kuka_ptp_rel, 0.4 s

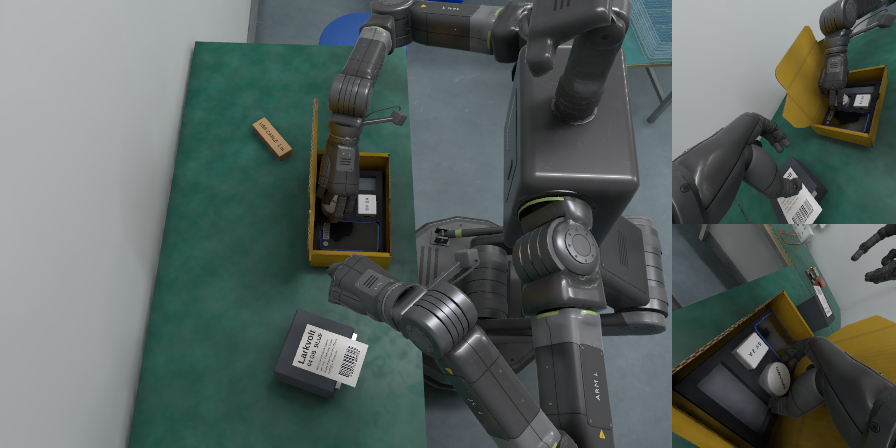R joints 77 24 -70 112 77 -67 -27, 416 55 823, 23 6 -97, -23 97 0, 58, tips 14 14 125, 22 88 125, 4 87 126, -9 40 66, -21 39 60. L joints 121 98 -80 135 106 -69 7, 352 303 988, 11 -8 -99, -83 55 -13, 46, tips 15 -6 124, 21 -67 125, 4 -66 125, -10 -40 66, -22 -39 60. Torso joints 176. Base. Camera 368 593 1818, 4 -43 -90, -99 -14 3

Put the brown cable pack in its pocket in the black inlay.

R: PTP_REL {A1 0.77, A2 0.01, A3 0.56, A4 0.37, A5 0.75, A6 -0.69, A7 0.50}
R: GRIP(77.4)
R: SET_thumb({thumb_x 1.1, thumb_y -16.0, thumb_z -0.3})
R: SET_index({index_x 2.0, index_y 5.9, index_z 0.0})
R: SET_middle({middle_x 1.9, middle_y 7.9, middle_z -0.9})
L: GRIP(45.9)
